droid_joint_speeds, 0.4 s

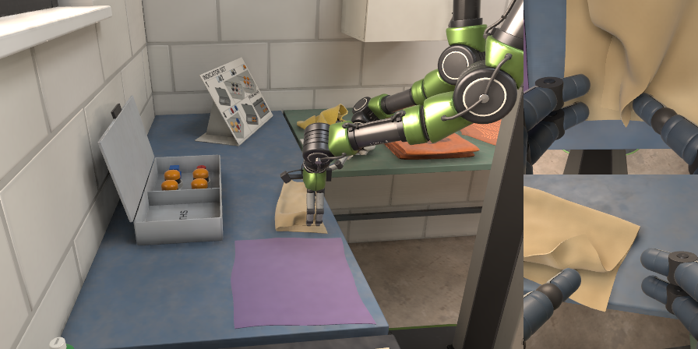R joints 55 -17 80 54 -92 -14, 371 -305 64, 81 11 -57, 21 -97 11, 44, tips 0 -31 145, 12 30 146, -12 30 147. L joints -30 11 60 42 -60 96, 438 -58 27, 0 0 -100, -9 -100 0, 32, tips 0 25 145, 12 -23 147, -12 -23 147. Torso joints 818. Base. Camera 645 933 594, -7 -91 -41, -100 8 -1

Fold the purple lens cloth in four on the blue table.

[-0.54, -0.09, 0.44, -0.32, 0.20, 0.53, 0.65, 0.000, 0.000, 0.000, 0.000, 0.000, 0.000, 0.000, 0.000, 0.000, 0.02, -0.09, 0.26, -0.06, -0.15, 0.04, 0.64, 0.000, 0.000, 0.000, 0.000, 0.000, 0.000, 0.000, 0.000, 0.000, 0.000, 0.000, 0.000, 0.000]
